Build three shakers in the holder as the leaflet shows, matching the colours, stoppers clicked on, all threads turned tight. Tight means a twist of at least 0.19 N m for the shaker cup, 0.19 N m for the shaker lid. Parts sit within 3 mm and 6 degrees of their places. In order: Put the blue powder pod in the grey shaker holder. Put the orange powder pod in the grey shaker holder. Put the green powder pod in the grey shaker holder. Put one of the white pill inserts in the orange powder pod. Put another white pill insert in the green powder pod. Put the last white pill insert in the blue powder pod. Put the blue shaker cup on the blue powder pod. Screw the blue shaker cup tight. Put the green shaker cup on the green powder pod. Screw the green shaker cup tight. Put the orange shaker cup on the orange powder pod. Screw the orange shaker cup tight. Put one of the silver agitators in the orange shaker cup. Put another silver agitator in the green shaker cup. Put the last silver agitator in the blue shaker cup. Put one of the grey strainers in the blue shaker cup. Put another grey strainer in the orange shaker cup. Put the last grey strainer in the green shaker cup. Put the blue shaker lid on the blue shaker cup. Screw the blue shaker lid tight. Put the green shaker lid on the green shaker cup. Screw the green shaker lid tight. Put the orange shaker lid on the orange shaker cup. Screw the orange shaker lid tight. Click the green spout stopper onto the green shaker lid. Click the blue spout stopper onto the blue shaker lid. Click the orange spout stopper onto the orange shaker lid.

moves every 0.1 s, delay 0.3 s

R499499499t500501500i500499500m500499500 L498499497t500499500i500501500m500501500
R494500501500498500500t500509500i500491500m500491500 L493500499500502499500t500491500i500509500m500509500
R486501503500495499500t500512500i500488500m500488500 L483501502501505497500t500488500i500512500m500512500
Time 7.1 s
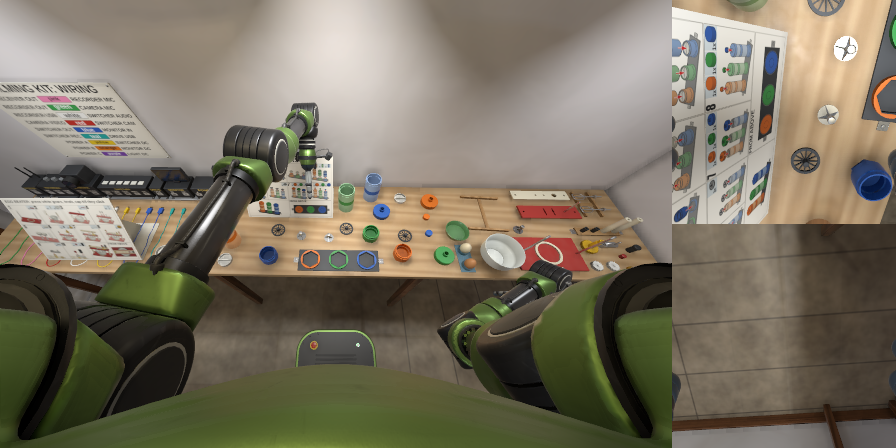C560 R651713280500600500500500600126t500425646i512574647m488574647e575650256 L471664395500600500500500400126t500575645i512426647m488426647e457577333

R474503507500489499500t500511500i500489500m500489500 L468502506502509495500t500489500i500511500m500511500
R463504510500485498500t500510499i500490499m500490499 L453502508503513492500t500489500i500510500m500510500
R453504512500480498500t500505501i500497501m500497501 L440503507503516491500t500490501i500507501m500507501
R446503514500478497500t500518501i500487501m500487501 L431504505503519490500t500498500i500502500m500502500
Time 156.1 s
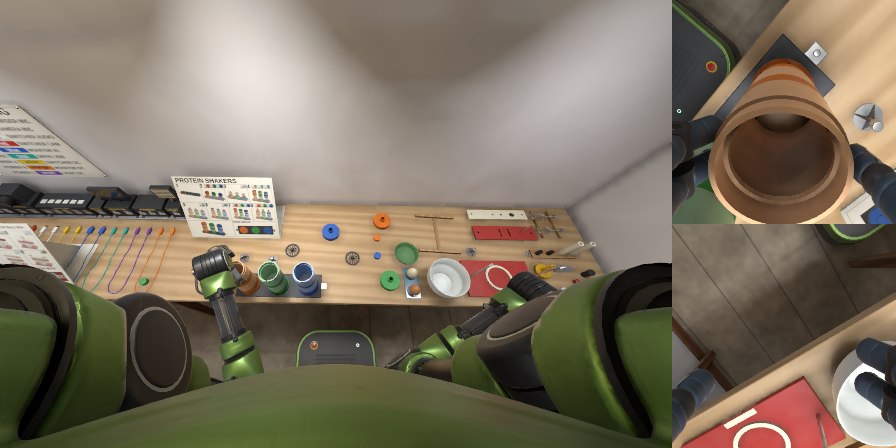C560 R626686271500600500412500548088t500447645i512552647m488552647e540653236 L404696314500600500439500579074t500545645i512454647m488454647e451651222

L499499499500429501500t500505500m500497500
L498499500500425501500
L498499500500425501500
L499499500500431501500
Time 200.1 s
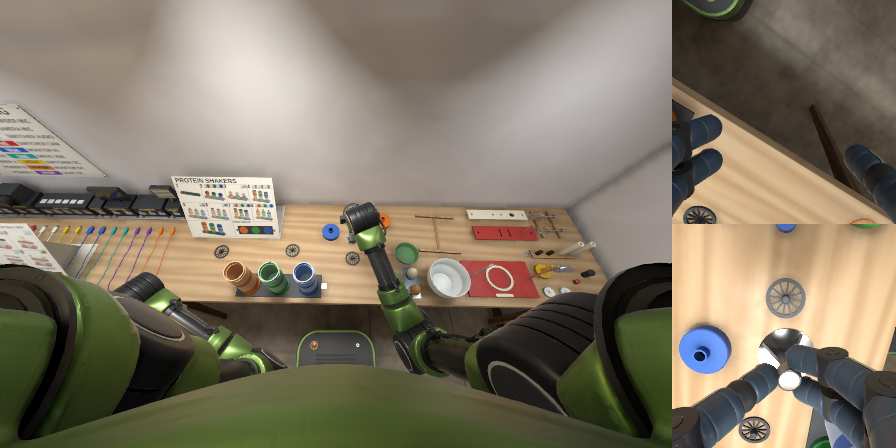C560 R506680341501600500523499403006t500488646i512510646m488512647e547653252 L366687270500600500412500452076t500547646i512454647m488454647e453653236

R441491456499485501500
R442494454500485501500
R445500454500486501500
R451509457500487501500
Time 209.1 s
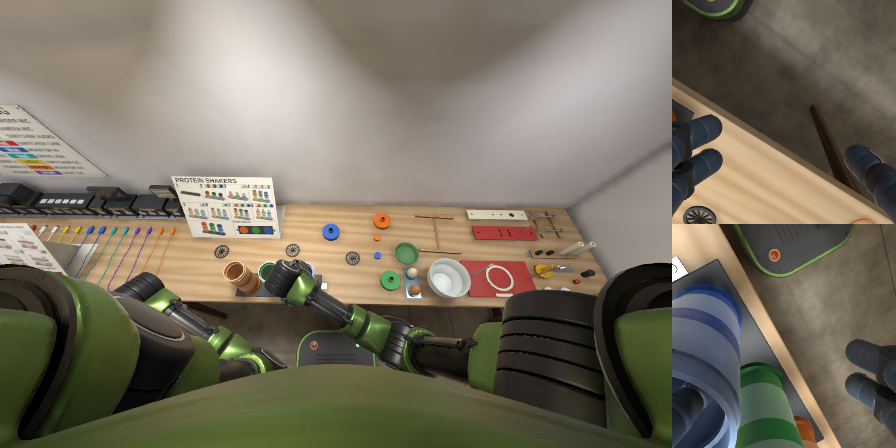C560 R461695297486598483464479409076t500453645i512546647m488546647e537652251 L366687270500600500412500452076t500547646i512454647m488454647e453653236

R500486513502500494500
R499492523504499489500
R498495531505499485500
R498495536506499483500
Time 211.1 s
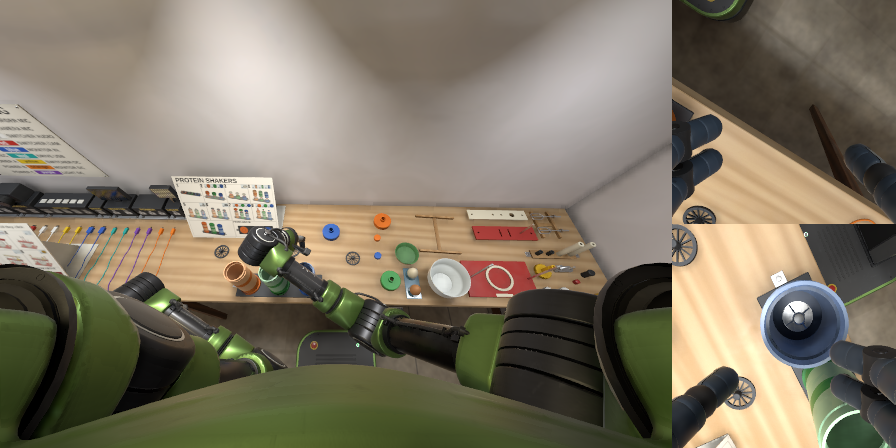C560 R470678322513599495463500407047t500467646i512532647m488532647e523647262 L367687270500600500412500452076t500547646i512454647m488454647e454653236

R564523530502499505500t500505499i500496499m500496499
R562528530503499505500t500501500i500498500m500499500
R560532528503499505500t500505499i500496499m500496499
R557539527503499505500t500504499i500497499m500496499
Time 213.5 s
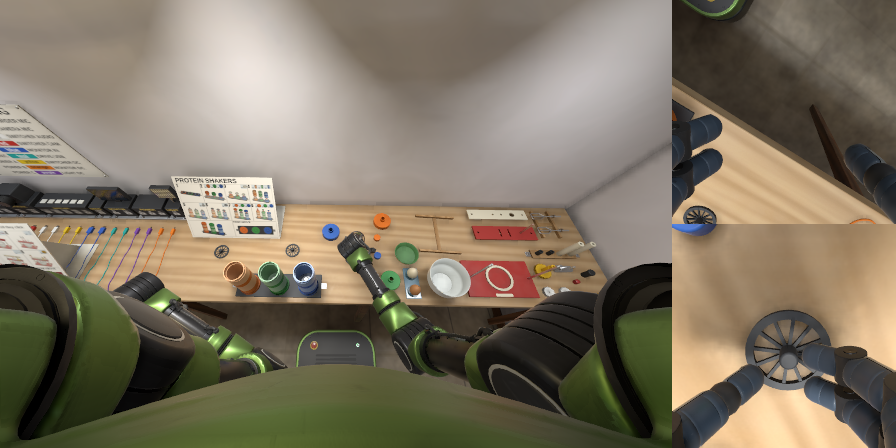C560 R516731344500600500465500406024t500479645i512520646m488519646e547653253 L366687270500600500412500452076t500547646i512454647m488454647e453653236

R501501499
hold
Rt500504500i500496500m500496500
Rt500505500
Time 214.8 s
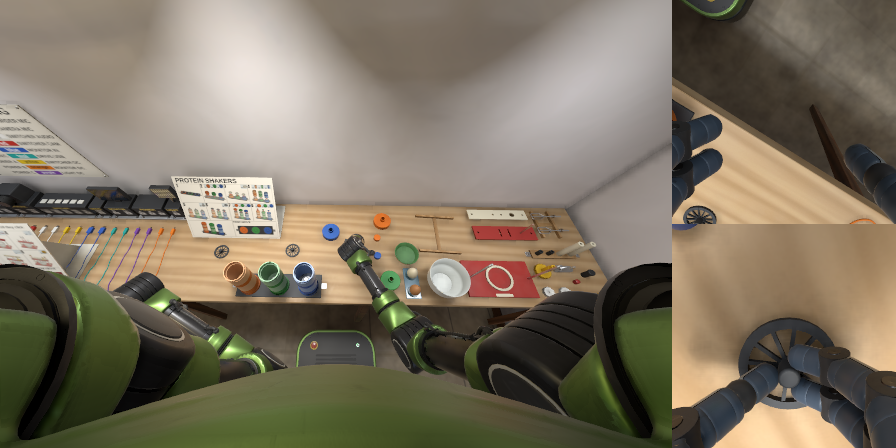C560 R516734345500600500465500406004t500489646i512511647m488510647e547653254 L366687270500600500412500452076t500547646i512454647m488454647e453653236

Rt500511494i500492496m500492496
Rt500509496
Rt500509496
hold
hold
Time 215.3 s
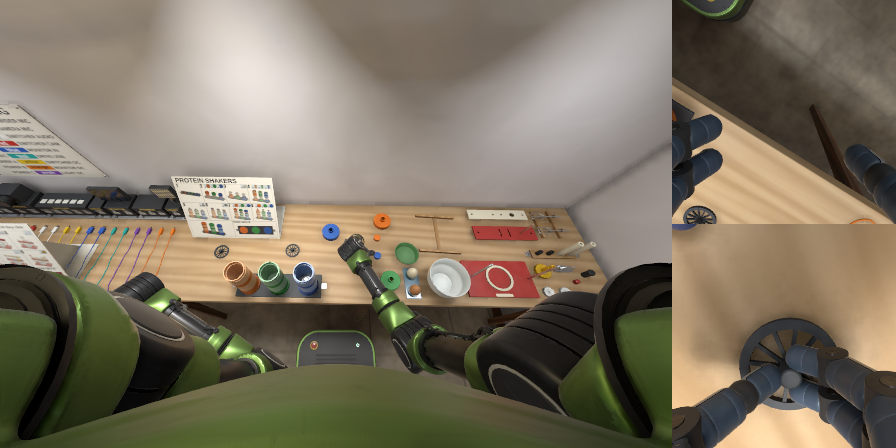C560 R516735344500600500465500406002t500491644i512510646m488509646e547653254 L366687270500600500412500452076t500547646i512454647m488454647e453653236

R500490499
R499478499
R498463497500499500500
R495451496
R491442492
R486436489
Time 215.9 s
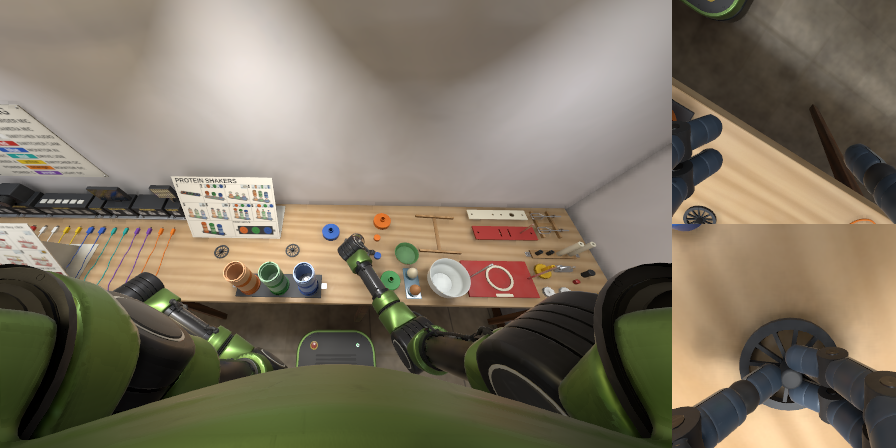C560 R516731344500600500465500406002t500491644i512510646m488509646e547653253 L366687270500600500412500452076t500547646i512454647m488454647e453653236

R479435484
R473437481499499500500
R467441477
R462445474
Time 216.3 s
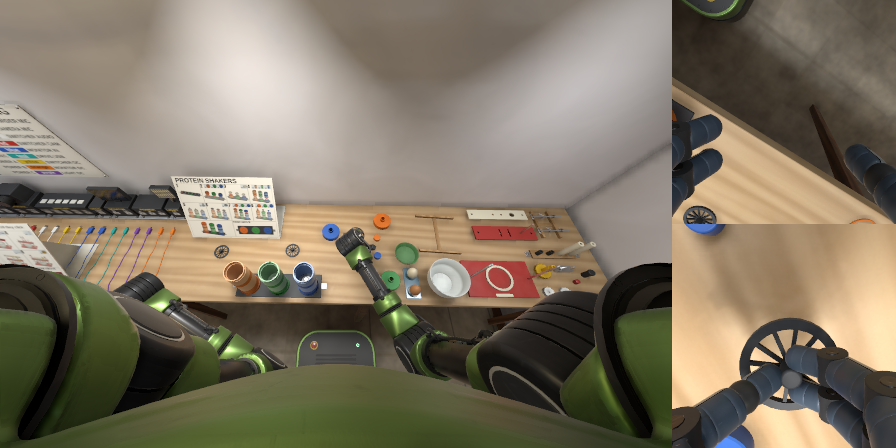C560 R512713342500600501465501406002t500491644i512510646m488509646e548653250 L366687270500600500412500452076t500547646i512454647m488454647e453653236

R457449470499499500500
R453453468
R451458466499498500500
R449462465
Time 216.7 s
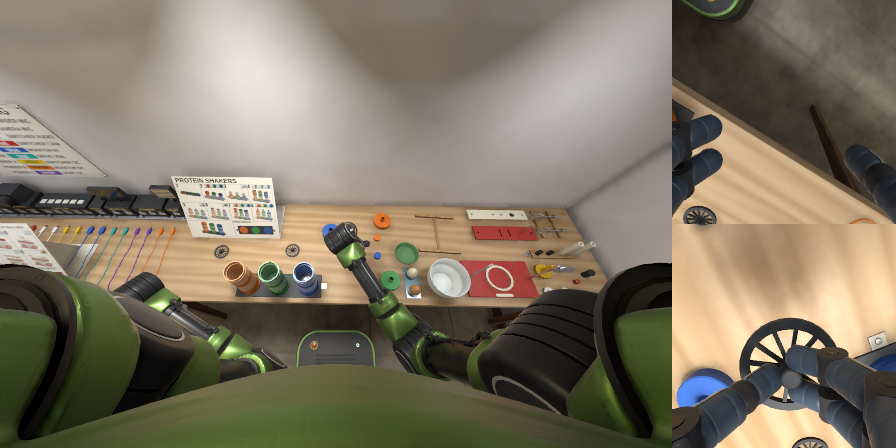C560 R501693335500600500466500406002t500491644i512510646m488509646e546653250 L366687270500600500412500452076t500547646i512454647m488454647e453653236

R446467464499498500500
R445474463
R447489464499498500500
R453505467
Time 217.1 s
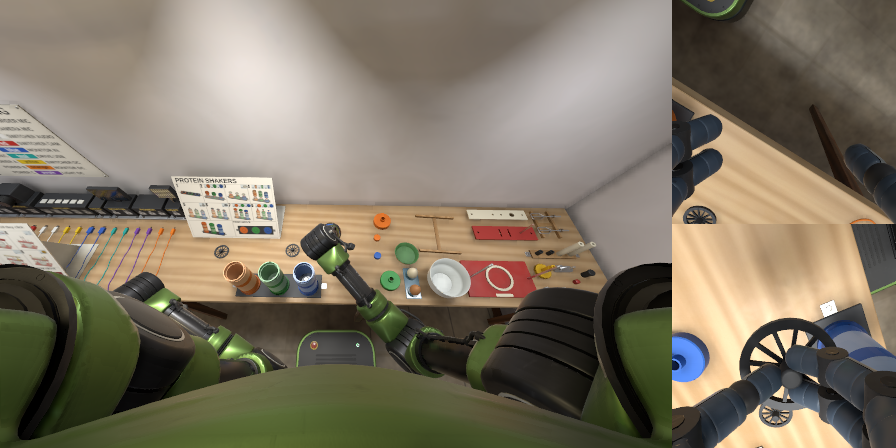C560 R487682326500600500468500405002t500491644i512510646m488509646e541652253 L366687270500600500412500452076t500547646i512454647m488454647e453653236

R467518476
R481523485
R493519493
hold
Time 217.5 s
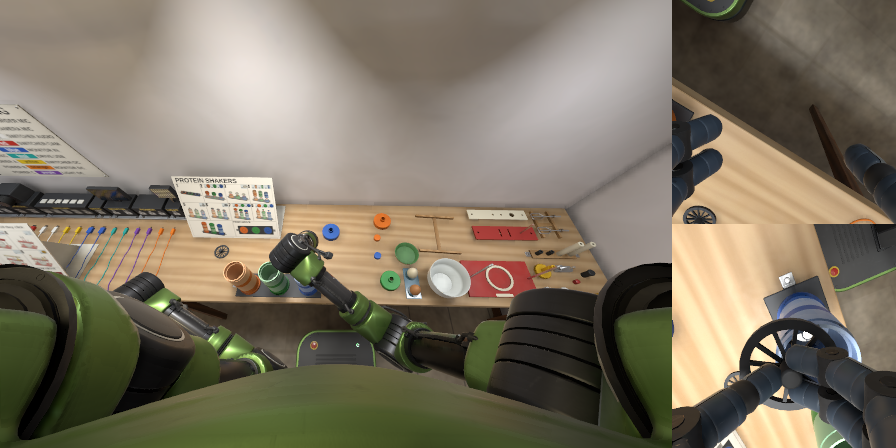C560 R470680314501600500470500405002t500491644i512510646m488509646e534651255 L367687270500600500412500452076t500547646i512454647m488454647e454653236

hold
hold
hold
hold
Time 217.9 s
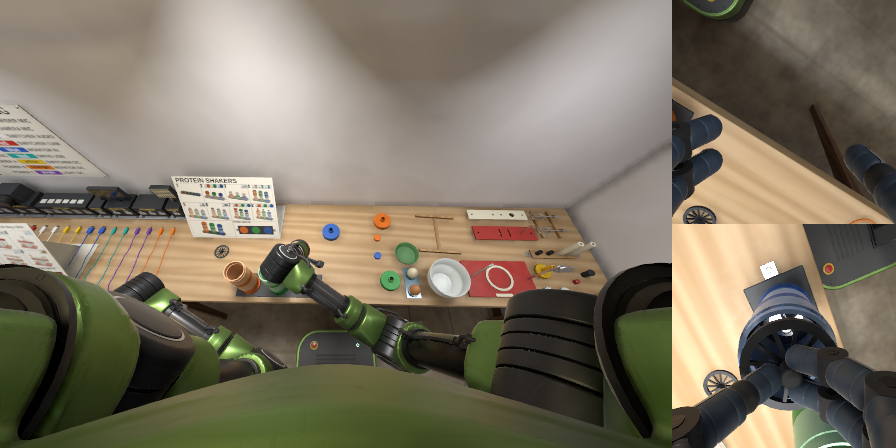C560 R468685313500600499470499405002t500491644i512510646m488509646e534651254 L367687270500600500412500452076t500547646i512454647m488454647e453653236

R501501499500500501500
R501502500
R501507500
R501511500
R502515499
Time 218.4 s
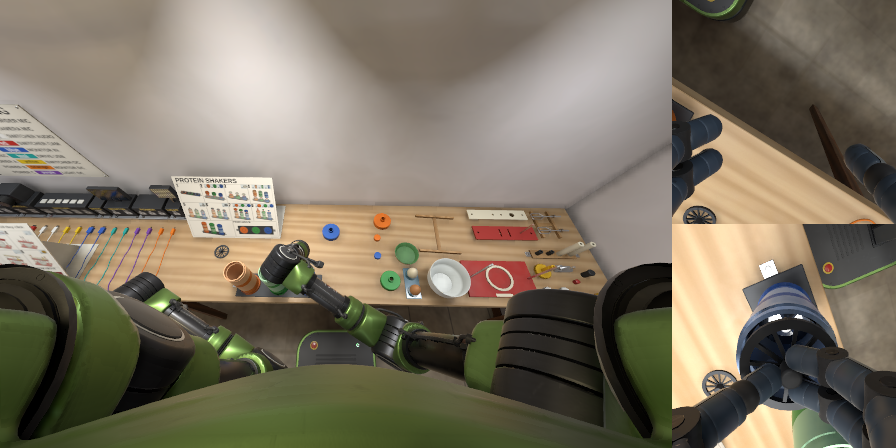C560 R468685313500600499470499405002t500491644i512510646m488509646e534651254 L366687270500600500412500452076t500547646i512454647m488454647e454653236

R501515499
R501511499
R501506499
hold
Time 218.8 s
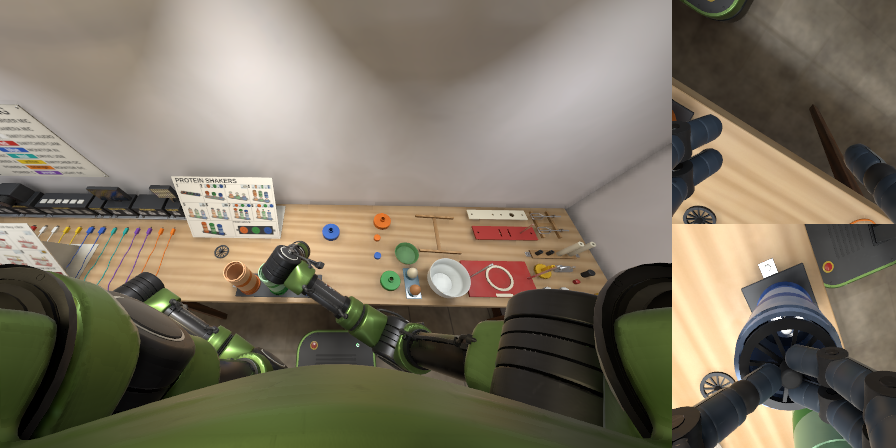C560 R468689313500600499470499405002t500491644i512510646m488509646e535652254 L366687270500600500412500452076t500547646i512454647m488454647e453653236

hold
hold
Rt500507497i500494498m500494498
Rt500501499i500499499m500499499
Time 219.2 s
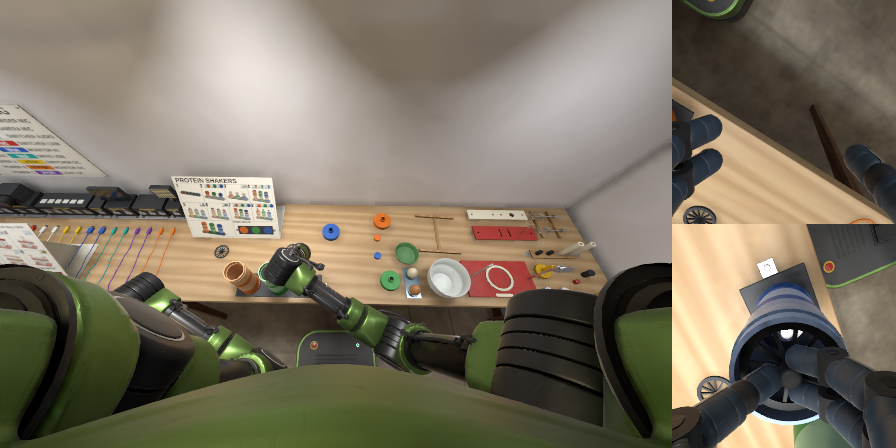C560 R468691313499600499470499405002t500491644i512510646m488509646e535652253 L366687270500600500412500452076t500547646i512454647m488454647e453653236

Rt500495500i500504500m500505500
Rt500493501i500506501m500506501
Rt500492501i500506501m500507501
Rt500493502i500506501
R501494499 L501502505t500492500i500508500m500508500
R501484499t500496501m500501500 L500506516500502500500t500488500i500511500m500511500
R507476498500502500500t500498501i500501500m500499500 L499511531500505500500t500488500i500511500m500512500
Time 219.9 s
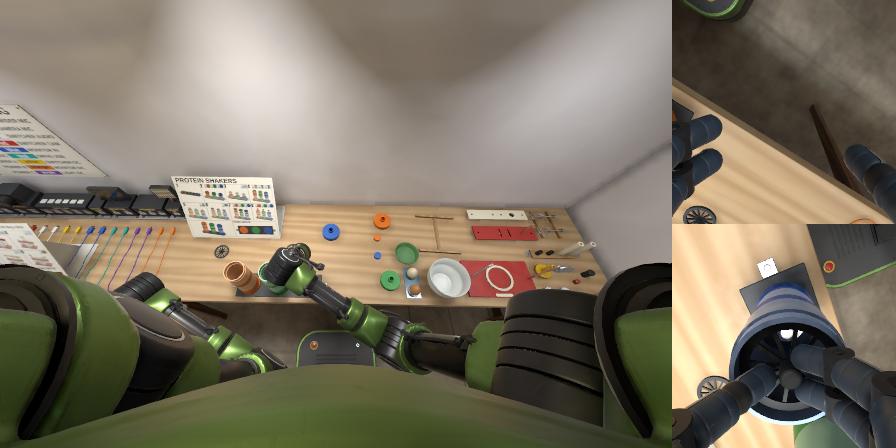C560 R468691313499600499470499405013t500484645i512515646m488515646e535652253 L366687270500600500412500452076t500547646i512454647m488454647e453653236

R519472495500506500500t500501500i500499500 L498515546500508500500t500488500i500512500m500512500
R536475492500511500500i500498500 L498519556500510500500t500488500i500512500m500512500
R554482489500516500500t500502499 L498521562500511500500t500488500i500513500m500513500
R567489488500520500500 L498521564501512501500t500498499i500502499m500502499
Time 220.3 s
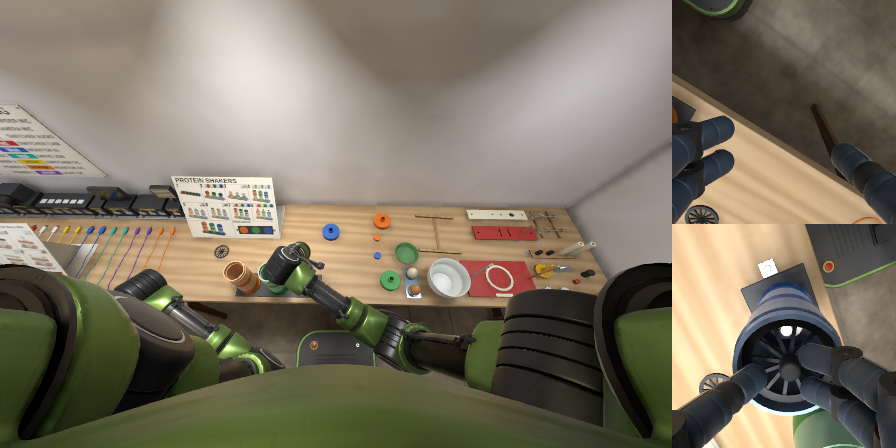C560 R468686313499600499469499405020t500480646i512518647m488517647e535652254 L366689276500600500411500454054t500535646i512464647m488464647e450653237

R574494488500522500500 L498521565501512501500t500495499i500505499m500505499
R577497490500524499500 L499522565501512500500t500499500i500502500m500501500
R578499492500524499500 L498522565501511500500t500495499i500505499m500505499
R578500494500524499500 L498522565501511500500t500496499
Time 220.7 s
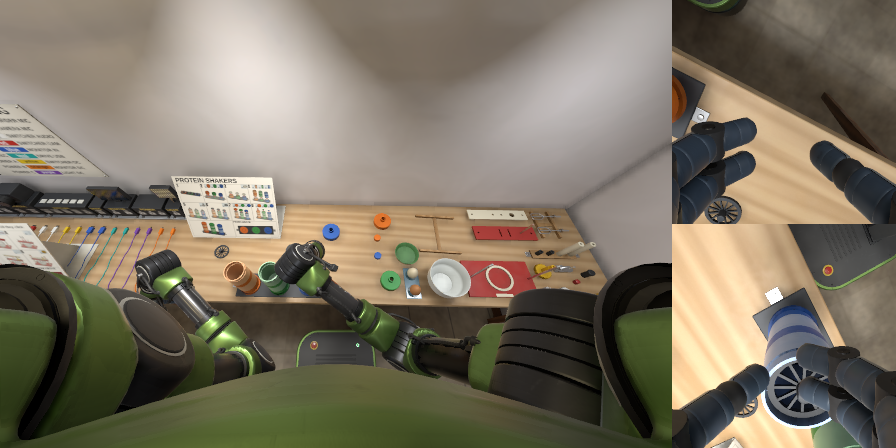C560 R484681310499600499454499411016t500483645i512516647m488516647e546653248 L365696295500600499406500465034t500525645i512474647m488475647e442654243

R578501495500524499500 L497522565501511500500t500500501i500501500m500501500
R578502495500523499500 L497522565501512500500t500498500i500502500m500501500
R579503495500523499500 L497522565501512500500t500500501i500501501m500501501
R579503495500523499500 L498521564501512500500t500498499i500501500m500501500
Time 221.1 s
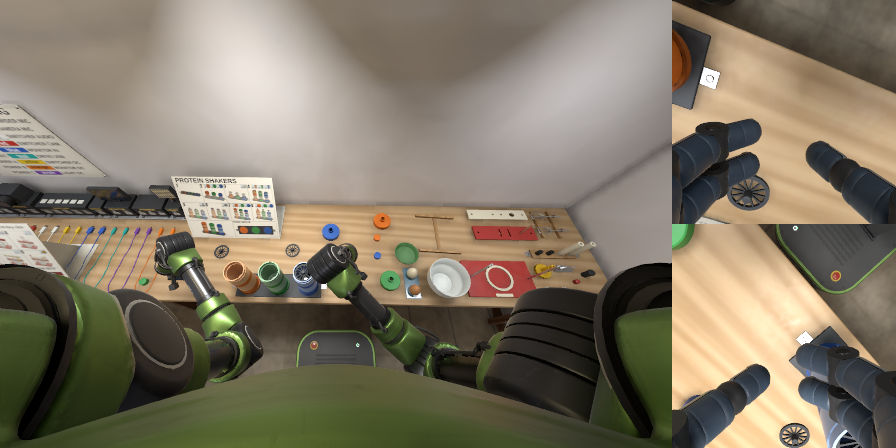C560 R508681308498600500433499426016t500483645i512516647m488516647e557653238 L364703316500600499403500476025t500521644i512479646m488479646e433653254

R578504495500524499500 L498521564501511500500t500500501
R578504494500524499500 L498519559501510500500i500501500m500501500
R578504493500524499500 L498517550501509500500
R578504492500524499500 L499512536
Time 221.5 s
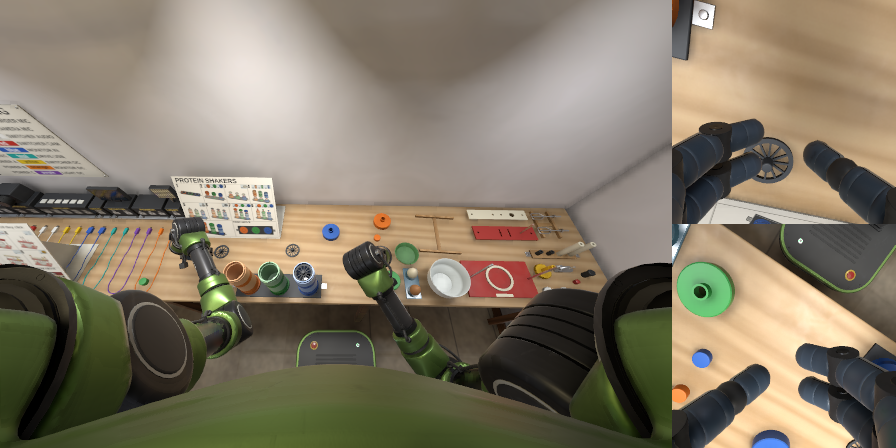C560 R532681307498600500417498445016t500483645i512516647m488516647e561652227 L362710336500600499401500489024t500520645i512479646m488479646e426649268

R578505490500524499500 L499506520501504501500
R577505487500524498500
R577505484500524498500
R577505480500524498500
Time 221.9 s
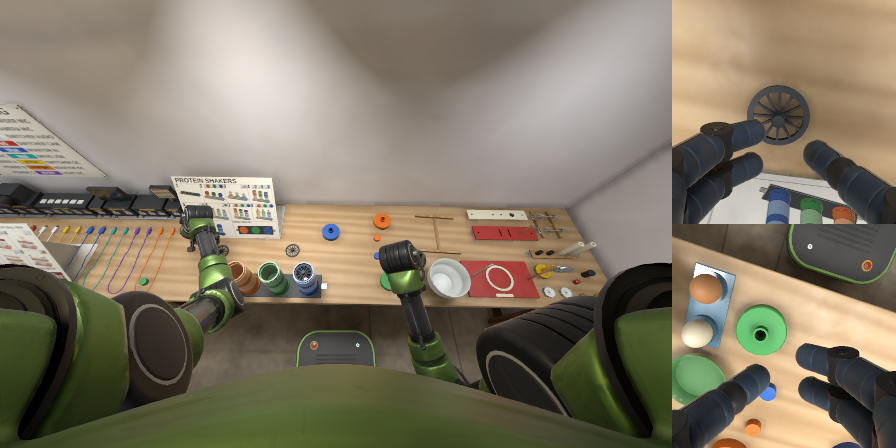C560 R555682305498600499405498468016t500483645i512516647m488516647e556650218 L362716351501600499400501498024t500521646i512480646m488480646e421644278

R576505477500524499500
R575505474500524499500
R573505470500523499500
R571505465500523498500
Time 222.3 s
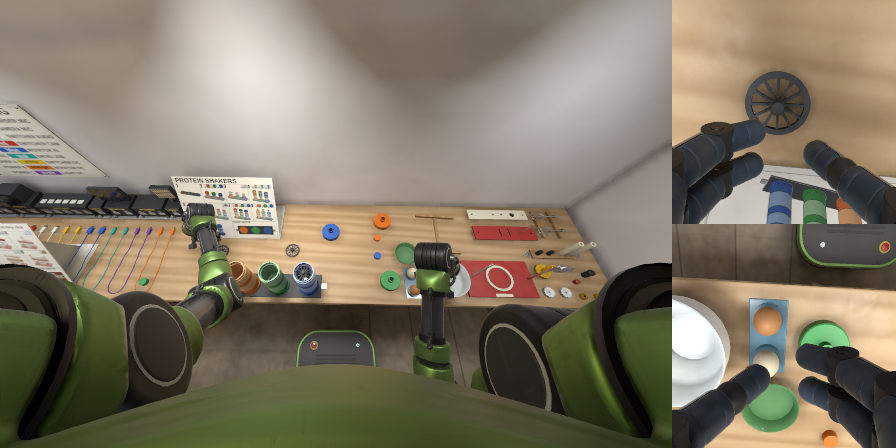C560 R579684301498600500400498493016t500483645i512516647m488516647e546650218 L362716353500600500400500499024t500521646i512480646m488480646e421644279

R569505461500523498500 L501499499
R566505456500523498500
R563504452499522499500
R557504453499520499500
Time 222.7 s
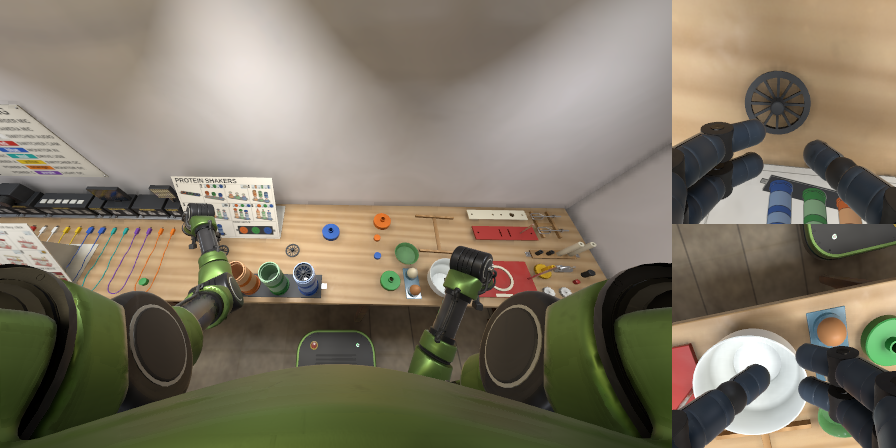C560 R601685292498600500402498518016t500483645i512516647m488516647e539651225 L362716353500600500400500499024t500521646i512480646m488480646e421644279

R547503457499517499500
R534503467499512499500
R520501479
hold
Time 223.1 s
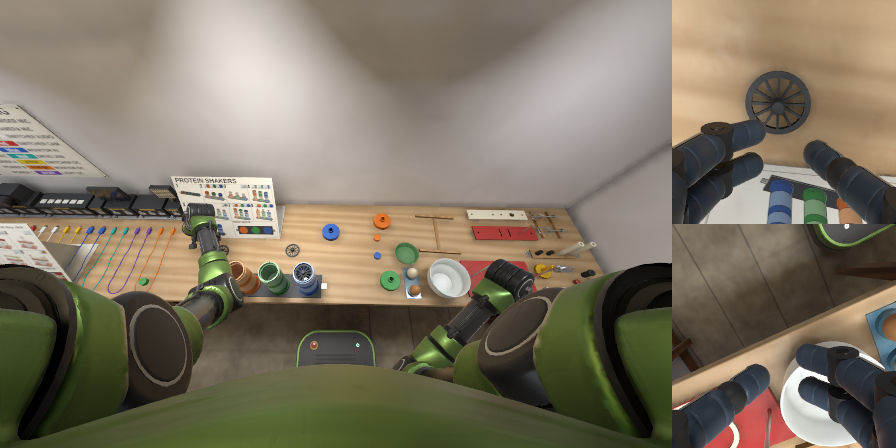C560 R619687278498600501408498540016t500483645i512516647m488516647e539652234 L362716353500600500400500499024t500521646i512480646m488480646e421644279

R504500495500501499500
hold
hold
hold
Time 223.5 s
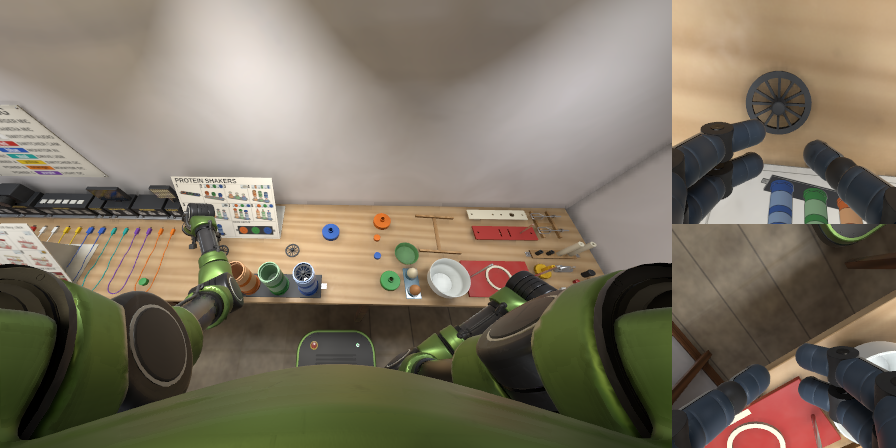C560 R626687272499600500412499547016t500483645i512516647m488516647e540653236 L362716353500600500400500499024t500521646i512480646m488480646e421644279

L502512497
L503525495
L503538495500500499500
L502543496
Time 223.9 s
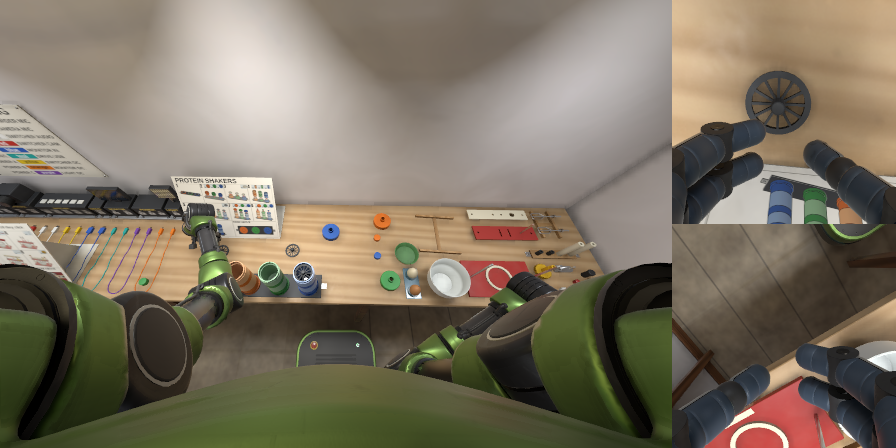C560 R626687272500600501412499548016t500483645i512516647m488516647e540653236 L362716353500600500400500499024t500521646i512480646m488480646e421644279

L501540497
L501533498t500500499
L501521498
L501511499
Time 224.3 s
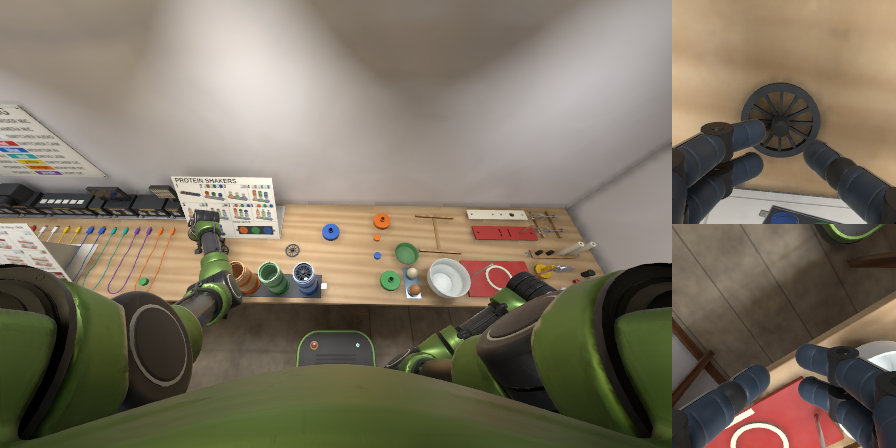C560 R626687272500600500412499548016t500483645i512516647m488516647e540653236 L362729352501600499400501499024t500521646i512480646m488480646e419643281

hold
hold
R500500499
Lt500497500i500504500m500504500
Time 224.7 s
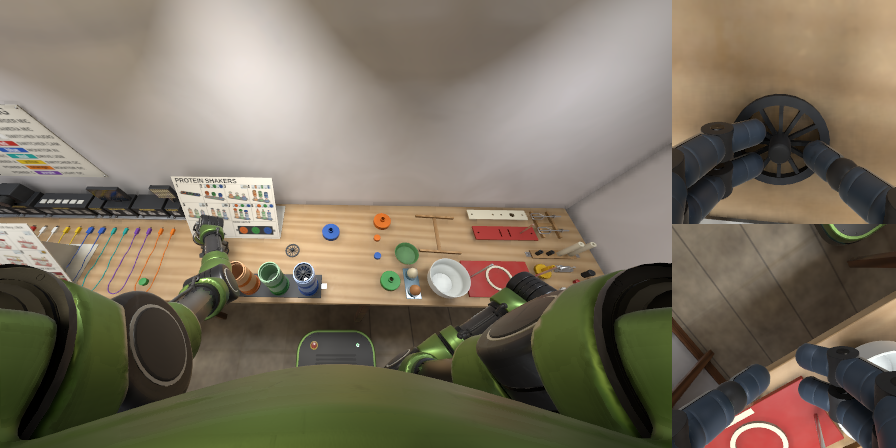C560 R626687272500600500412499548016t500483645i512516647m488516647e540653236 L363735351501600500400501499024t500521645i512480646m488480646e418641284

Lt500496500
Li500505500m500504500
L500499499t500496500i500505500m500504500
Lt500496500i500505500m500504500
Lt500496500i500505500m500504500
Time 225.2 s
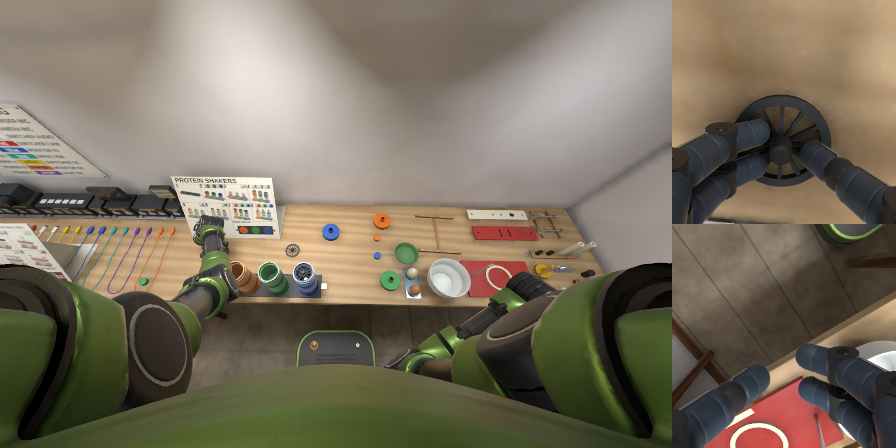C560 R626687272500600500412499548016t500483645i512516647m488516647e540653236 L363735351501600500400501499016t500517645i512484646m488484646e418641284

Lt500496500i500505500m500504500
Lt500496500i500505500m500504500
Lt500496500i500505500m500505500
Lt500499500i500501500m500501500
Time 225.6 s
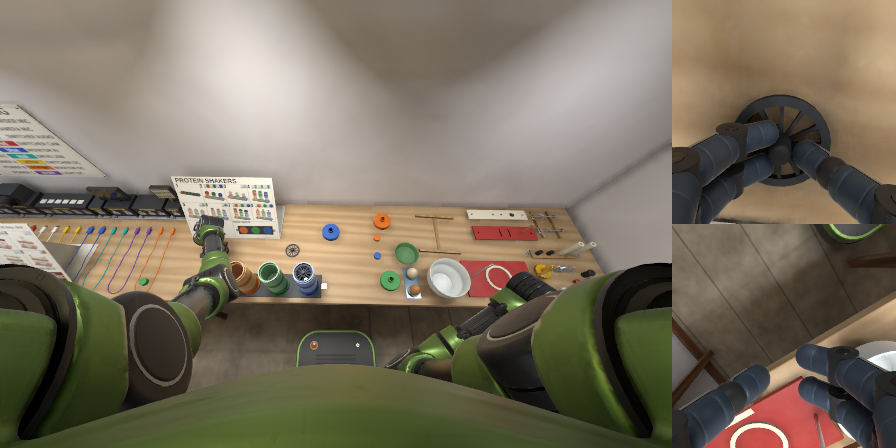C560 R626687272500600500412499548016t500483645i512516647m488516647e540653236 L362735351501600500400501499008t500513645i512489647m488488646e418641284

Lt500496498i500503498m500503498
Lt500492496i500506497m500506497
Lt500490495i500508496m500508496
hold
hold
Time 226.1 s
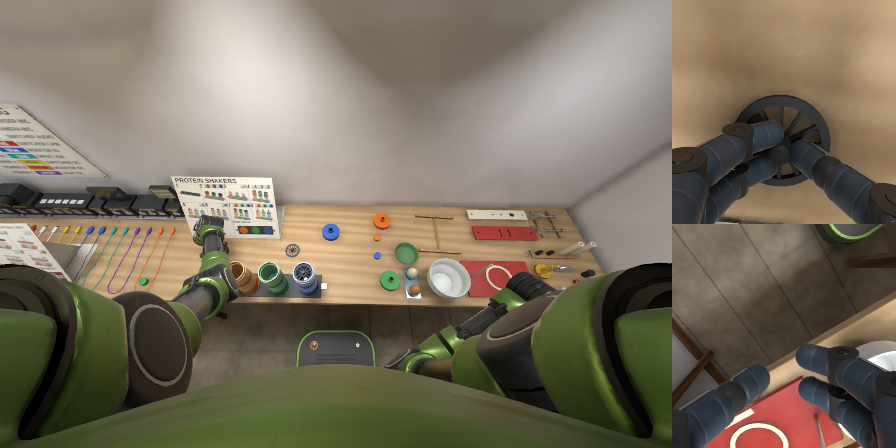C560 R626687272500600500412499548016t500483645i512516647m488516647e540653236 L362735351501600500400501499003t500511645i512492646m488490646e418641284

Lt500492497
hold
hold
L501498499
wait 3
L501490499
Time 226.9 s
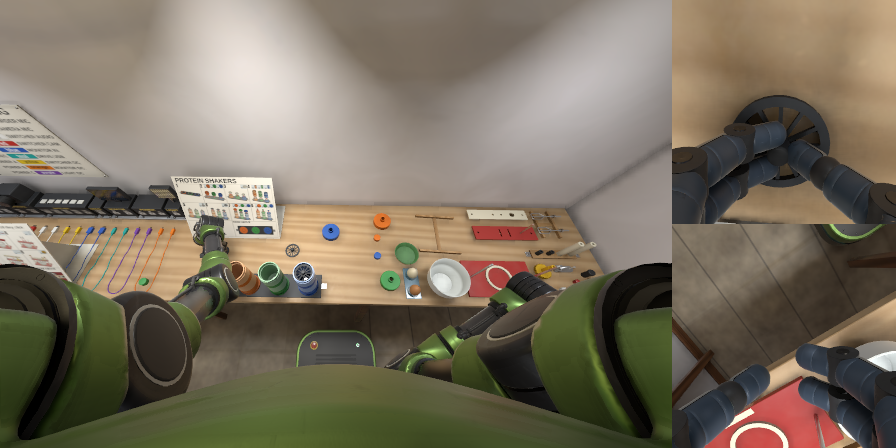C560 R626687272500600500412499548016t500483645i512516647m488516647e540653236 L362734351501600500400501499002t500510644i512492646m488490646e418641284

L501479499
L502463497
L505451495501501500500
L509441491
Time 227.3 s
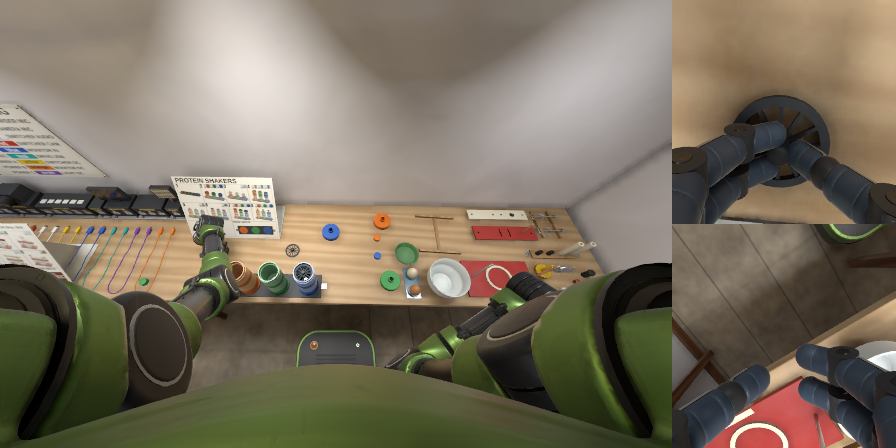C560 R626687272500600500412499548016t500483645i512516647m488516647e540653236 L363731351500600500400500499002t500510644i512492646m488490646e419642282

L514436486
L519435481500501500500
L524437476
L529441472499502499500
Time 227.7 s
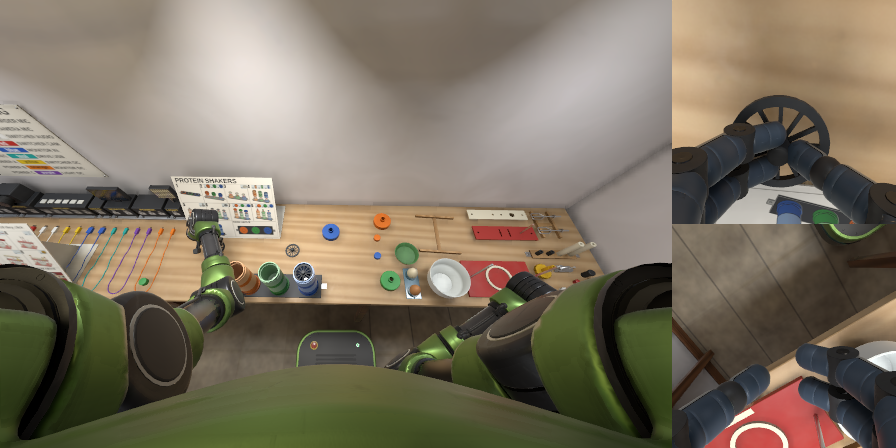C560 R626687272500600500412499548016t500483645i512516647m488516647e540653236 L365716350500600501400500500002t500510644i512492646m488490646e424646274

L533445467
L537449464499502499500
L540453461500502499500
L543458458500502499500
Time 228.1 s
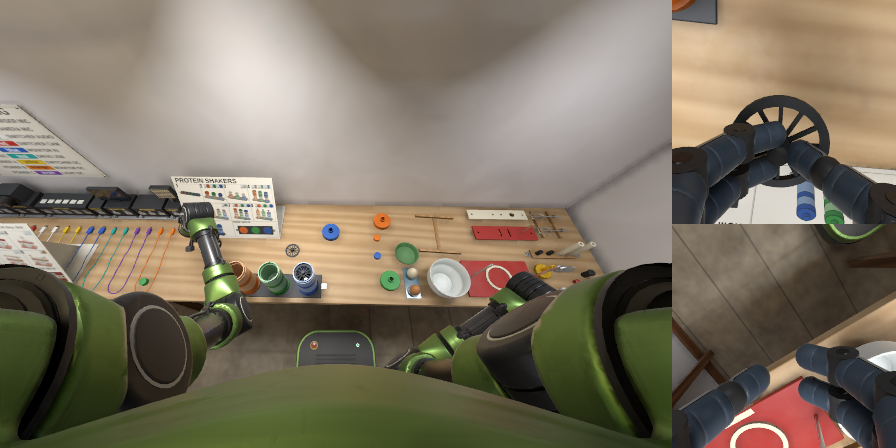C560 R626687272500600500412499548016t500483645i512516647m488516647e540653236 L372697342500600501400500501002t500510644i512492646m488490646e430650265

L544462456500502499500
L546467454499502499500
L547474453499502499500
L545490455499502499500
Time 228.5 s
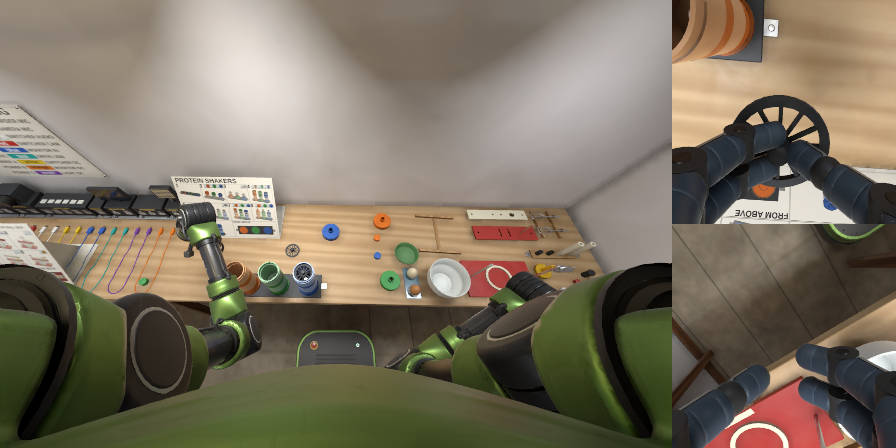C560 R626687272500600500412499548016t500483645i512516647m488516647e540653236 L387682328500600501400500504002t500510644i512492646m488490646e436653253

L541506460500502499500
L529519471
L517524482
L507519492
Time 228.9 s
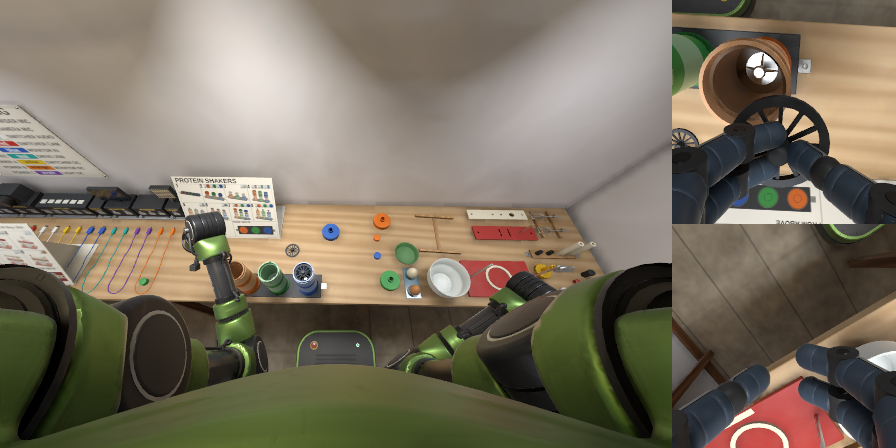C560 R626687272500600500412499548016t500483645i512516647m488516647e540653236 L401679316501600501400501506002t500510644i512492646m488490646e442654239

hold
hold
hold
hold
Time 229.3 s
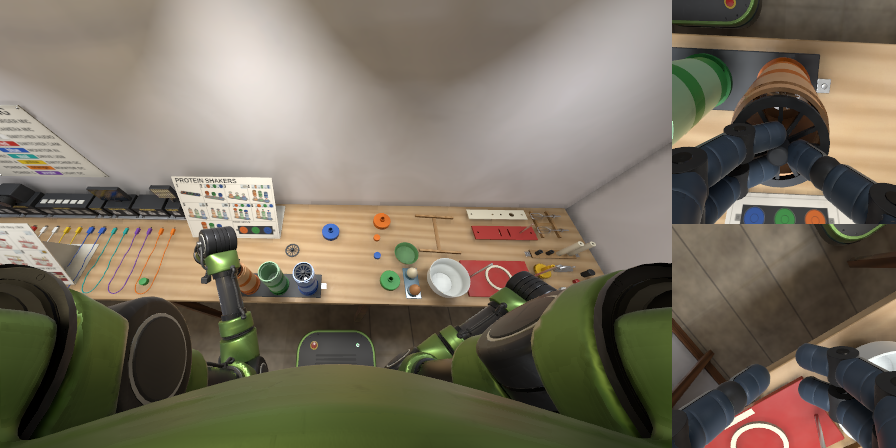C560 R626687272500600501412499548016t500483645i512516647m488516647e540653236 L403685313501600501400501506002t500510644i512492646m488490646e444653232

hold
L500500500499501500500
L499502500
L499506501
L499511500500500500500
L500515499
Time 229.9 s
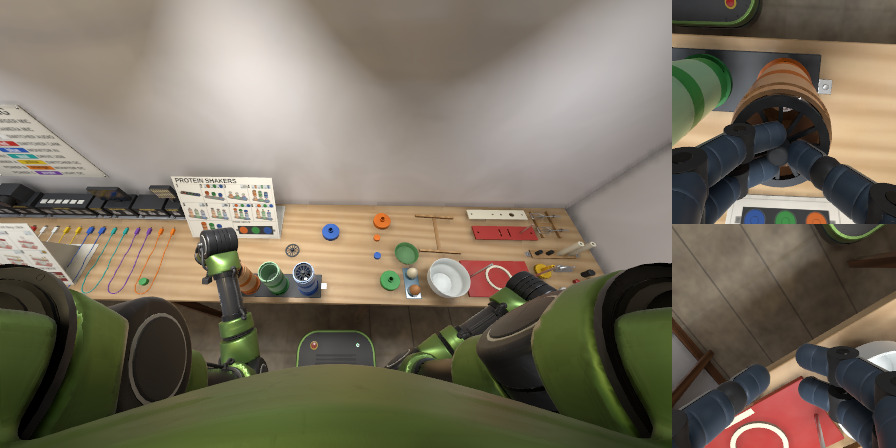C560 R626687272500600501412499548016t500483645i512516647m488516647e540653236 L404685313501600501400501507002t500510644i512492646m488490646e444653232

L500516499
L500512499
hold
hold
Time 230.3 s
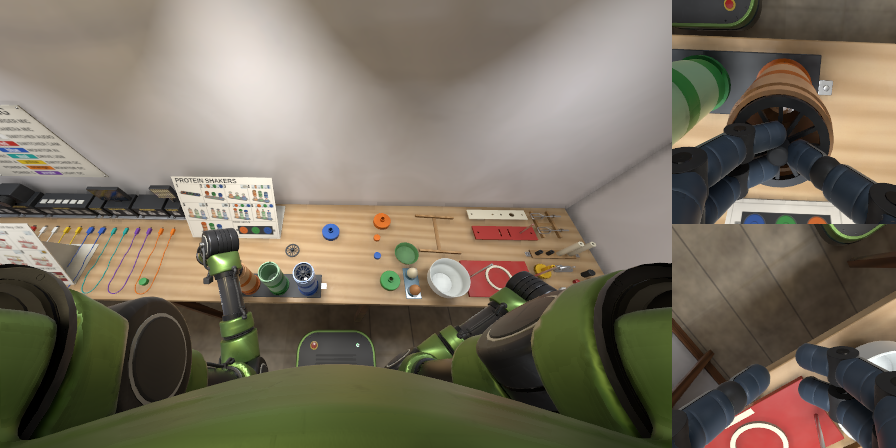C560 R626687272500600500412499548016t500483645i512516647m488516647e540653236 L403689313501600500400501507002t500510644i512492646m488490646e445653231

hold
L500500499
hold
hold
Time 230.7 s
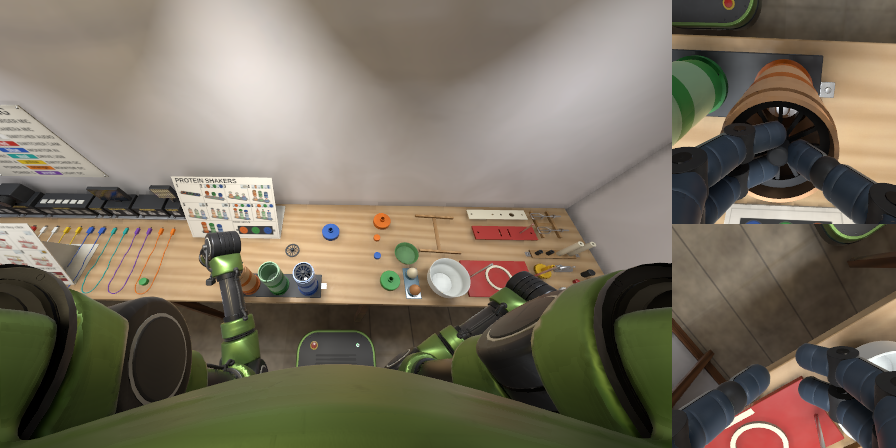C560 R626687272500600500412499548016t500483645i512516647m488516647e540653236 L403691313501600500400501507002t500510644i512492646m488490646e445653231

hold
hold
L499500499
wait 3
Lt500496499i500503499m500504499
Lt500501500i500501500m500500501
Lt500502500i500498500m500498500
Lt500503500i500497500m500497500
Lt500503500i500496500m500496500
Lt500503500m500497500
Lt500503500i500497500m500497500
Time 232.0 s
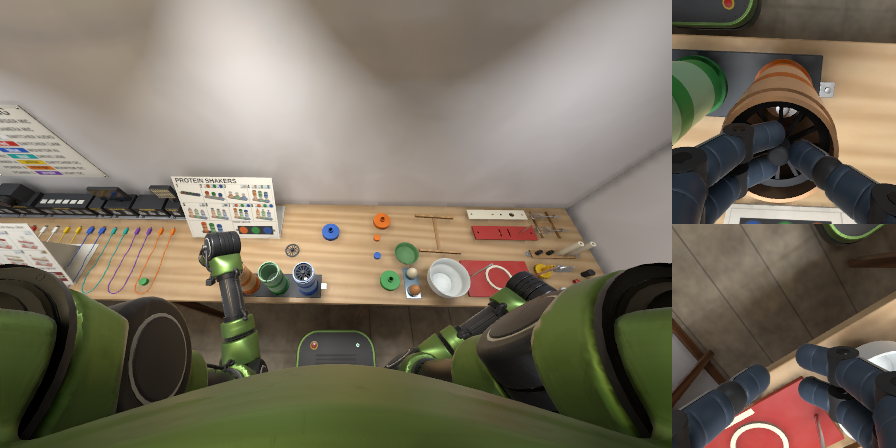C560 R626687272500600500412499548016t500483645i512516647m488516647e540653236 L403691313501600500400501507006t500512644i512491646m488488646e445653231

hold
L500495499t500502500i500498500
L500486499i500499500
L501476501i500498500m500501500
L504468504t500500501i500498500m500500501
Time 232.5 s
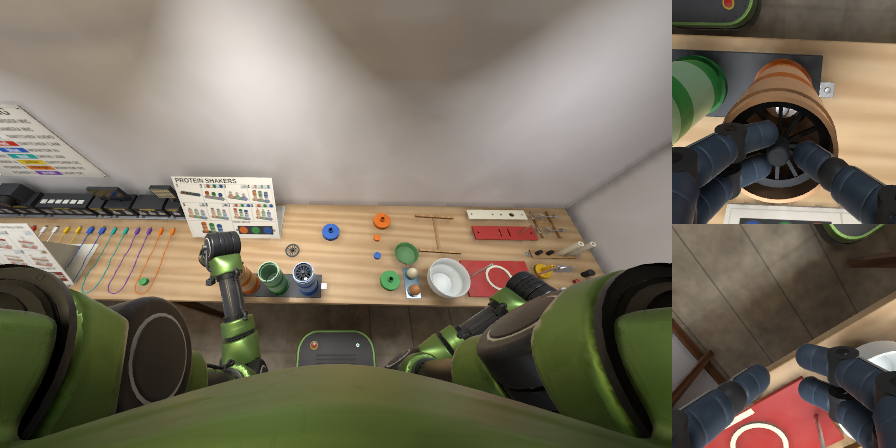C560 R626687272500600500412499548016t500483645i512516647m488516647e540653236 L403691313501600500400501507012t500515644i512487646m488485646e445653231

L514470513t500501501
L527480526500501500500m500499500
L538494537500502500500t500505501i500495501m500495500
L544507544
